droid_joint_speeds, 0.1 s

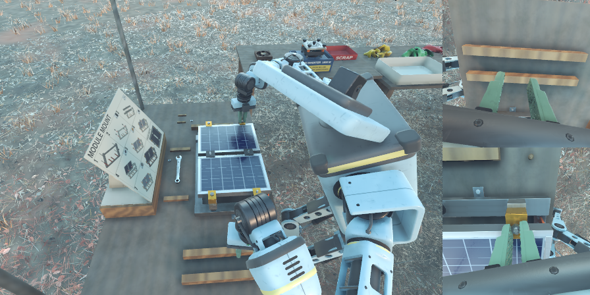R joints 136 77 -104 125 95 -89 116, 399 -362 928, 0 1 -100, -93 -37 -1, 12. L joints 98 72 -48 132 100 -110 -31, 365 331 989, 1 0 -100, 100 1 1, 34. Torso joints 381. Base. Camera 405 607 1643, 8 -72 -69, -99 -10 0

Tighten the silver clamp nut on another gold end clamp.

[-0.12, 0.01, 0.14, 0.00, -0.01, -0.02, 2.06, 0.94, 0.00, 0.00, 0.00, 0.00, 0.00, 0.00, 0.00, 0.69, 0.000, 0.000, 0.000, 0.00]
